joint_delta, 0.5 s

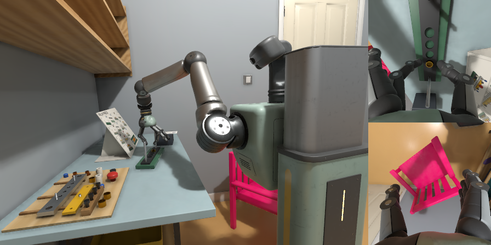R joints -18 141 18 97 -74 46 30, 485 -430 134, 0 0 -100, 0 100 0, 126, tips 0 -75 145, 23 74 147, 0 74 147, -23 74 147. L joints 143 -7 126 99 59 49 69, 490 422 92, -3 -5 -100, 41 91 -6, 30, tips 0 25 145, 23 -96 134, 0 -23 147, -23 -97 133. Torso joints 444. Base. Camera -491 492 338, 95 -26 -15, -27 -96 -6

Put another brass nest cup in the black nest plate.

R499500500499500500500500 L553488341565569560249499t500500500i500494496m500500500r500495496 B500500500
